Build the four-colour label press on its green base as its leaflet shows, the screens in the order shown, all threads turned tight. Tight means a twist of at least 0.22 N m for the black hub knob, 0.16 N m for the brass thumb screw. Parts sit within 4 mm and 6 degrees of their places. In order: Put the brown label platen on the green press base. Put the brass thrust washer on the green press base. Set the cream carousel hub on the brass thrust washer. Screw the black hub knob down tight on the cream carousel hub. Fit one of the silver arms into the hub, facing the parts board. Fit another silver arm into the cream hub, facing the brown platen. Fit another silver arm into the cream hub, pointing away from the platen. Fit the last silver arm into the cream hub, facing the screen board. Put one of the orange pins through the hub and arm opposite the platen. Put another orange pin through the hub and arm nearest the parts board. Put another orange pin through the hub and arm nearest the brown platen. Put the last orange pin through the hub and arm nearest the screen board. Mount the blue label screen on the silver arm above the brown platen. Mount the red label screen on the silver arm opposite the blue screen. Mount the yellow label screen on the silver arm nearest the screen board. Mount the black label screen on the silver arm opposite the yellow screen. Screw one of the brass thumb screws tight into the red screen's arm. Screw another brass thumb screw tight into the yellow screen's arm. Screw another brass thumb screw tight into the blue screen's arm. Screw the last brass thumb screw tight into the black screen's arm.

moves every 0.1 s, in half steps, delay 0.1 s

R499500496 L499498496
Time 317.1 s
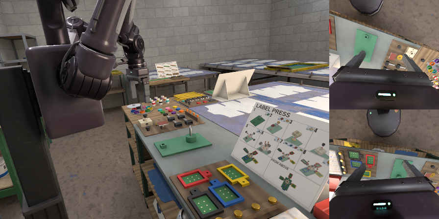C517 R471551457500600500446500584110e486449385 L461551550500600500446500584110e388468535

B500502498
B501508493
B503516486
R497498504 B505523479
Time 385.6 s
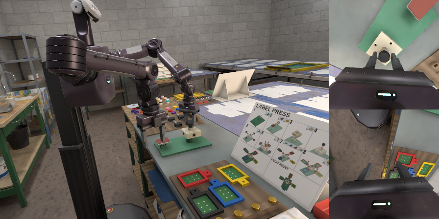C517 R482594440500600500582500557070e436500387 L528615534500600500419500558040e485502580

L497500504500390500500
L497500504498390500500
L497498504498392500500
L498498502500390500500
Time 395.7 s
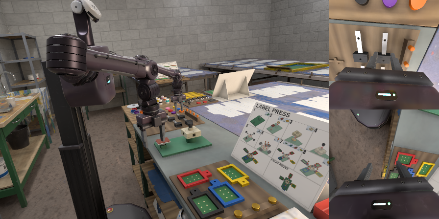C517 R482593440500600500582500557070e436500387 L518628648500600500594500533036e454524630

hold
hold
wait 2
L499498496
hold
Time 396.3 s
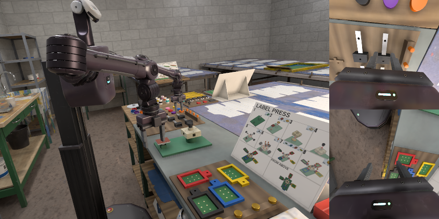C517 R482593440500600500582500557070e436500387 L518628648500600500594500533036e454524630

hold
hold
L498516500
L496534499
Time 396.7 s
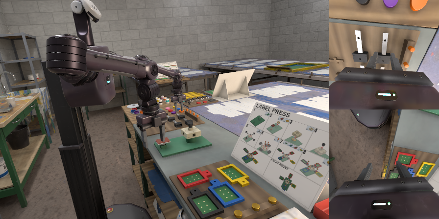C517 R482593440500600500582500557070e436500387 L518629647500600500594500533036e455525629

L496544499
L498542500
L496532499
L496522499
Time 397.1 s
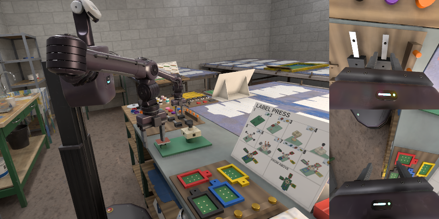C517 R482593440500600500582500557070e436500387 L518638648500600500594501533036e458530626

L496510499
L498500498
hold
L498498498500500498471
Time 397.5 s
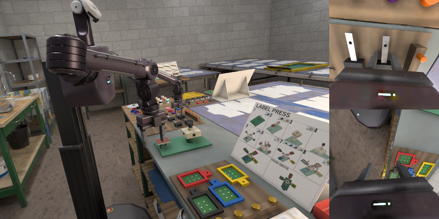C517 R482593440500600500582500557070e436500387 L518641648500600500594500533036e458531626

hold
hold
hold
hold
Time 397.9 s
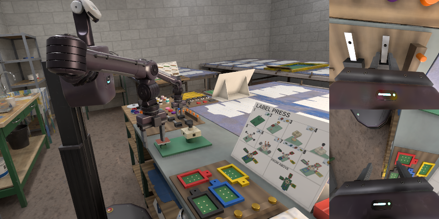C517 R482593440500600500582500557070e436500387 L518641648501600500594499533017e458531626

hold
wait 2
L496484497
L497468496500504500500
L499456478500524500500
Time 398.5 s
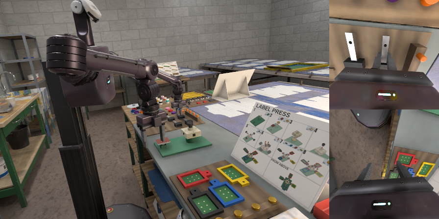C517 R482594440500600500582500557070e436500387 L518639648500600500594500533015e456529628

L498452451500546500500
L499456429502568500500
L499466417502586500500
L498474411500592502500e509474495
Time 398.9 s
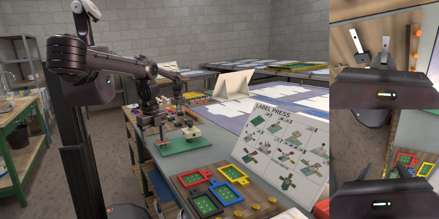C517 R482593440500600500582500557070e436500387 L518631638501600500600499500015e453524631

L498478409500594502500e517476490
L500484409500594500500e520480487
L500488409498594500500e524486483
L500488409498594500500e529488480
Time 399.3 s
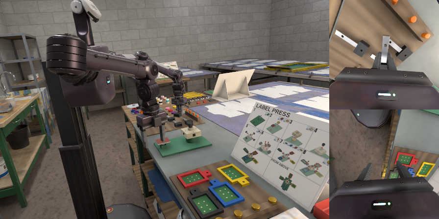C517 R482594440500600500582500557070e437500387 L518626619500600501575500434015e455518630

L498490409500594500500e534486474
L498492409500594500500e538484469
L498496411500594500500
L498498409500594500500
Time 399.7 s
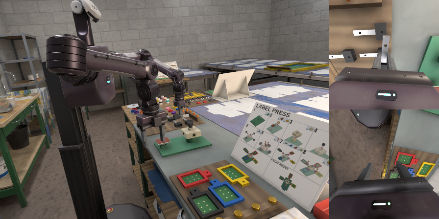C517 R482593440500600500582500557070e436500387 L519625598500600500512500401015e462515625

L498500409500594502500
L498500411500594502500
L500502413498594500500e539500447
L499506419498586500500e535506452
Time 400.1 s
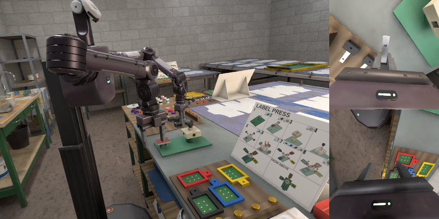C517 R482594440500600500582500557070e437500387 L519625578499600500442500418015e471513615

L498508427500576500500
L499508447500556500500
L498506469500534500500
L498502488498516500500
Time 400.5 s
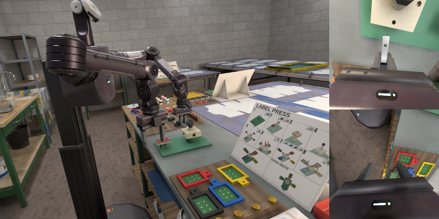C517 R482594440500600500582500557070e436500387 L519627562499600501407499463015e477513605

hold
hold
hold
hold
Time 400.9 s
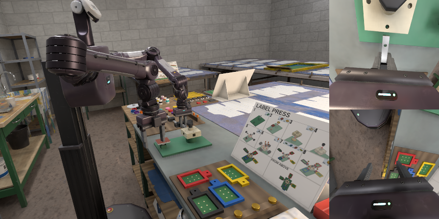C517 R482594440500600500582500557070e436500387 L519627561499600500405499469015e478513604

hold
hold
L497500504
hold
hold
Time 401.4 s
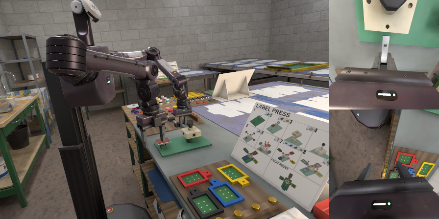C517 R482594440500600500582500557070e436500387 L519628561499600500405499469015e478513604

hold
L498496498
L501496494
L501496490
L502498486
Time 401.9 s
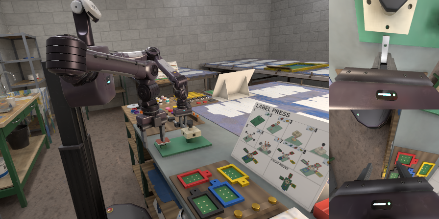C517 R482594440500600500582500557070e436500387 L520627560499600500405499469015e478513603

L505498480
L507498475
L508498471
L506498473
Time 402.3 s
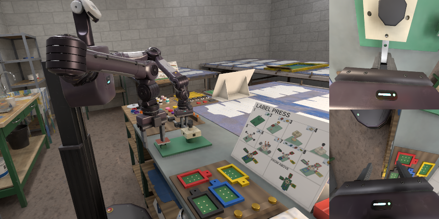C517 R482594440500600500582500557070e436500387 L521627556499600500405499469015e480514600

L505498478
L502498486
L501498494
hold
